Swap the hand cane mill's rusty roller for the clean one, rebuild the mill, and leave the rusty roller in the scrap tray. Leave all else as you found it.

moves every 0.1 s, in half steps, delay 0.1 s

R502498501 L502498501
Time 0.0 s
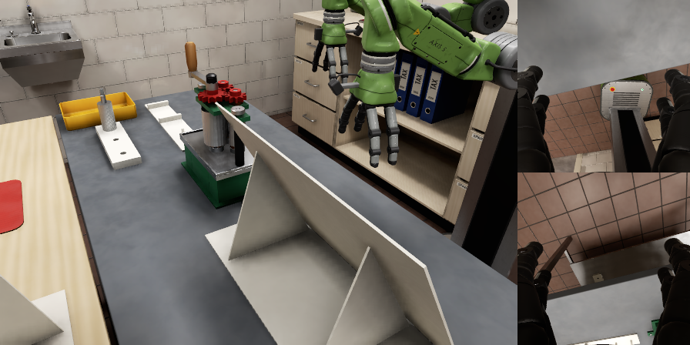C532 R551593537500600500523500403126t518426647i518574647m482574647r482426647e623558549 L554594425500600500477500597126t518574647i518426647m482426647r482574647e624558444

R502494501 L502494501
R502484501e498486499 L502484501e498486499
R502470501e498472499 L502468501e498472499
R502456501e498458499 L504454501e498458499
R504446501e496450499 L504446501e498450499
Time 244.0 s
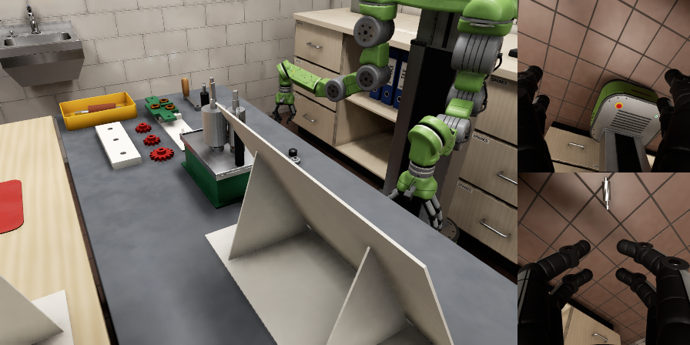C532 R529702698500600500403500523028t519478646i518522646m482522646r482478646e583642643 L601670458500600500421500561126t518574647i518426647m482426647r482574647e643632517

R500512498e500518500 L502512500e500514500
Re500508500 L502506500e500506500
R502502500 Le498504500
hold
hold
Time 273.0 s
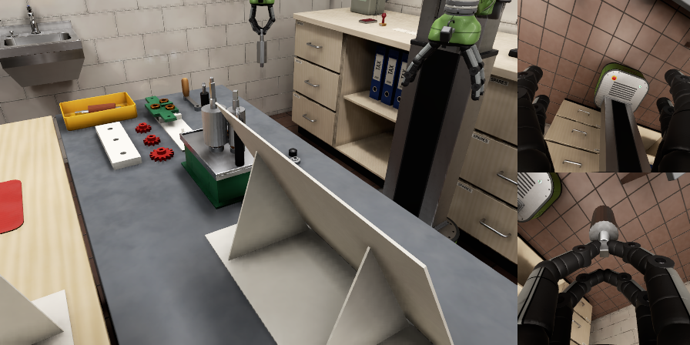C532 R500580635500600501400500503002t518492646i518510647m482504645r482495645e575540626 L601576458500600500421500561126t518574647i518426647m482426647r482574647e643539517

R489462404498488500500i501455464
R497466403498488501500i501455464
R504468402498488501500
R511470404498488500500
R516470403498488500500
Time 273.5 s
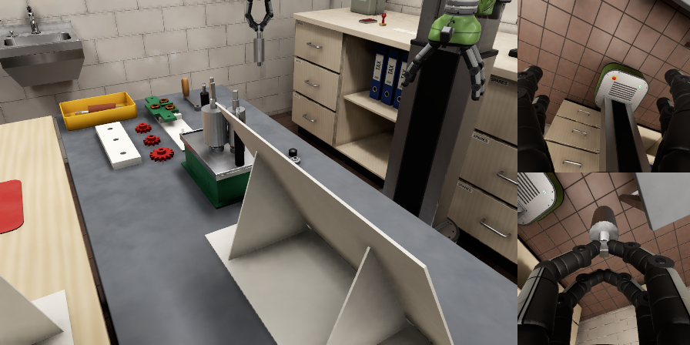C532 R499571606500600501400500491002t518492646i518510647m482504645r482495645e571534616 L601576458500600500421500561126t518574647i518426647m482426647r482574647e644539517

R524472405498488500500
R530474404498488501500
R536478406498488501500
R541480409498488500500
R549484411498490500500
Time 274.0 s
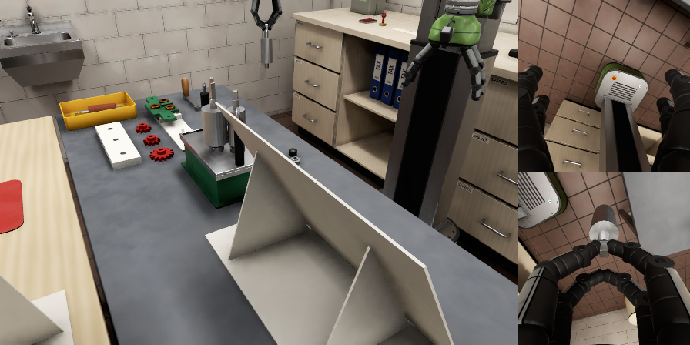C532 R506566581499600501402499480002t518492646i518510647m482504645r482495645e573531608 L601576458500600500421500561126t518574647i518426647m482426647r482574647e644539517

R552486414496490499500
R554486416496488499500
R552486422498490500500e516478475 Le499502498
R544488437498492500500
R536492453498494500500
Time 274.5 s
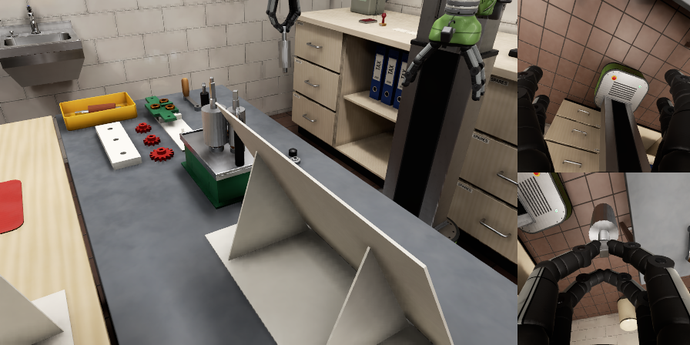C532 R518564561499600501404499472002t518492646i518510647m482504645r482495645e577529603 L601575458500600500421500561126t518574647i518426647m482426647r482574647e644539517

R520496476
R508494494
R501496502
hold
R501496502
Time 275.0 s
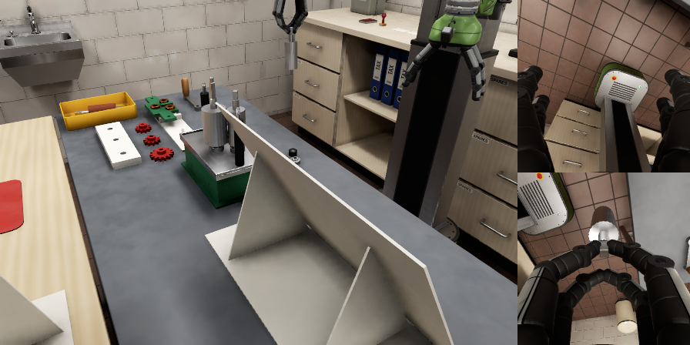C532 R521563556499600500405500470002t518492646i518510647m482504645r482495645e579528601 L601576458500600500421500561126t518574647i518426647m482426647r482574647e644539517

B504500502
B511500507
B520499513
B530499519
B538500524
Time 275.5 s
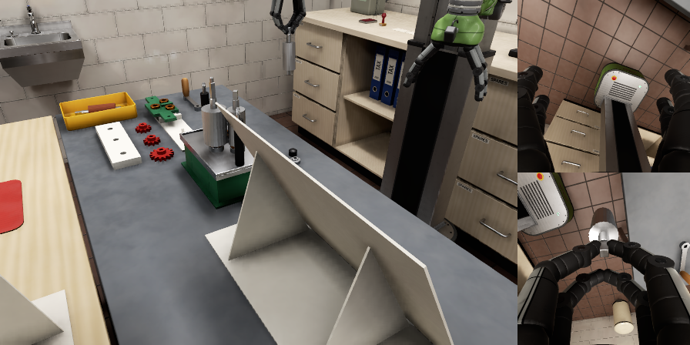C532 R517563548499600500406499467002t518492646i518510647m482504645r482495645e571528594 L600575453500600500419500558126t518574647i518426647m482426647r482574647e639539513

B545500528
B549499531
B553499534
B554500535
B554500534
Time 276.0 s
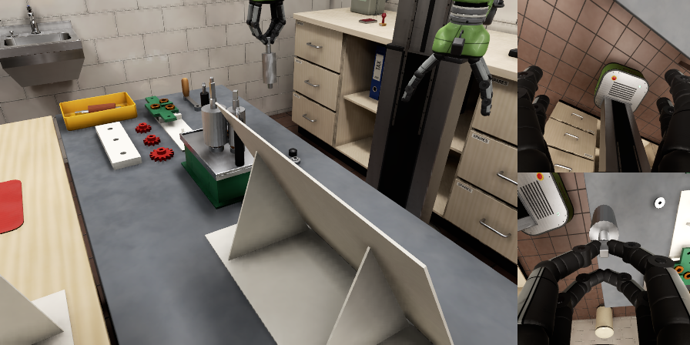C532 R502564520500600500410500457002t518492646i518510647m482504645r482495645e555528576 L594576435500600500413500549126t518574647i518426647m482426647r482574647e630539501

B551500533
B548500531
B543500527
B536500523
B528500518
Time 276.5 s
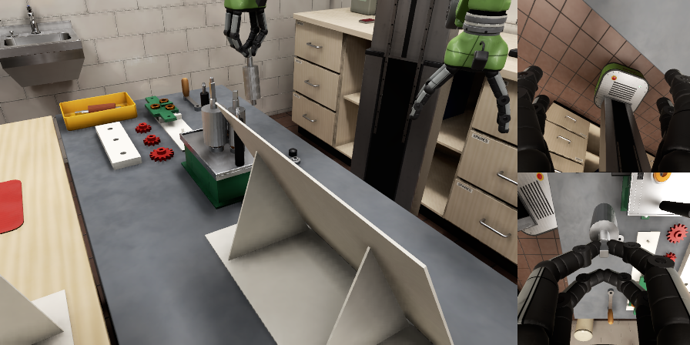C532 R490564489499600500415500447002t518492646i518510647m482504645r482495645e536528550 L592576415500600501408500539126t518574647i518426647m482426647r482574647e619539484

R505494507498498499500 B519499512
B509499506
hold
hold
hold
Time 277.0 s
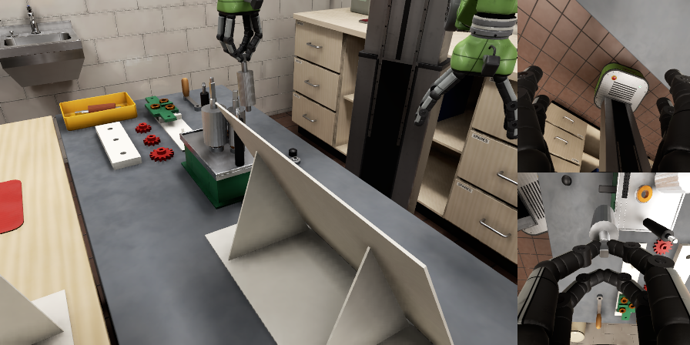C532 R488563482500600500417500444002t518492646i518510647m482504645r482495645e531528541 L592575410500600500407500536126t518574647i518426647m482426647r482574647e616539479

hold
hold
hold
hold
hold
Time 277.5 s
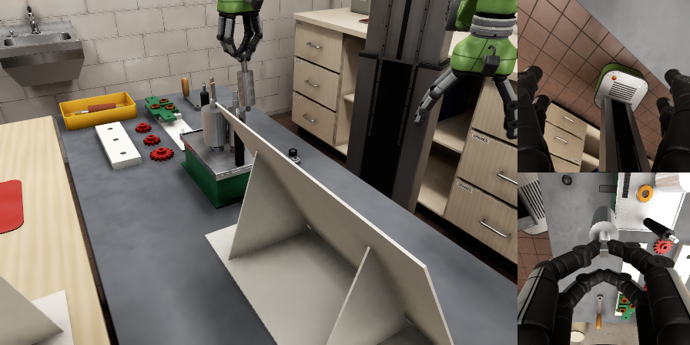C532 R488564481500600500417500444002t518492646i518510647m482504645r482495645e530528541 L592576409500600501407500536126t518574647i518426647m482426647r482574647e616539478

hold
hold
R487500483
R471506462
R458508448e463492451
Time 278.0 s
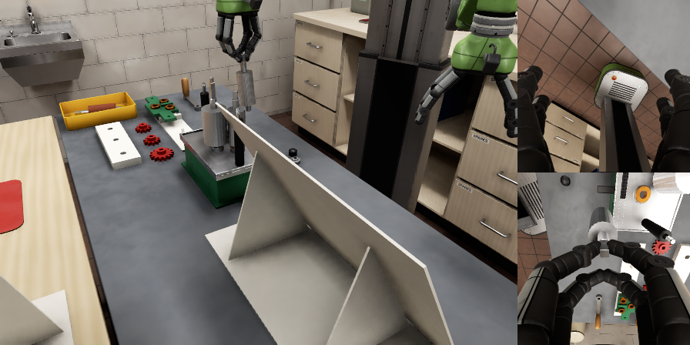C532 R487564479500600500417500444002t518492646i518510647m482504645r482495645e529528539 L592575410500600500407500536126t518574647i518426647m482426647r482574647e616539478

R457508447498502499500e464482454
R464504454497502501500e470484460
R473502463
R480504470
R486504476
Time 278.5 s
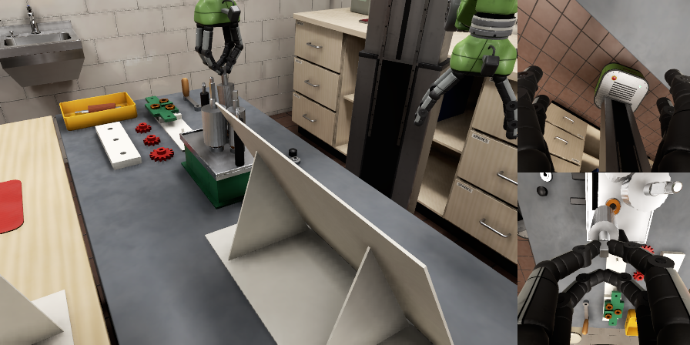C532 R477567466501600501417501445002t518492646i518510647m482504645r482495645e521525528 L592576410500600500407500536126t518574647i518426647m482426647r482574647e616539479

R493500484
hold
hold
hold
R502496504
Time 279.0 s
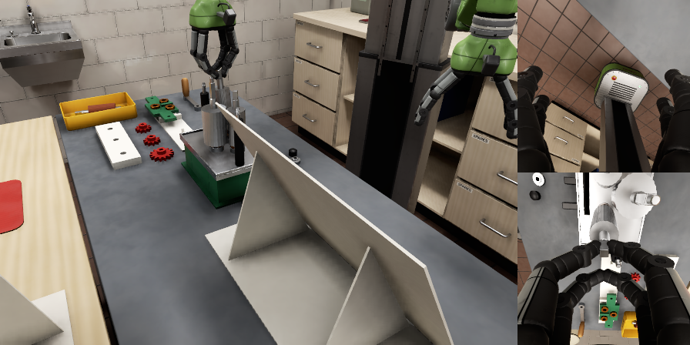C532 R475568463500600500417500444002t518492646i518510647m482504645r482495645e519525524 L592576410500600500407500536126t518574647i518426647m482426647r482574647e616539479

hold
R502496504
R501496505
hold
hold
